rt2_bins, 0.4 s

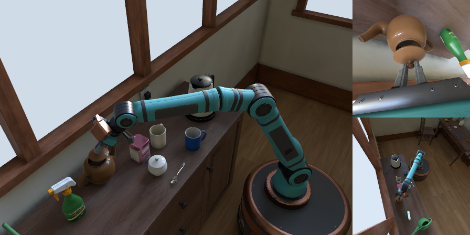R 754 702 186, 47 40 -79, -65 76 0, 19. Camera -30 1231 1125, 44 -61 -66, -82 -57 -1

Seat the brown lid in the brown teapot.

0 137 133 111 128 128 128 254
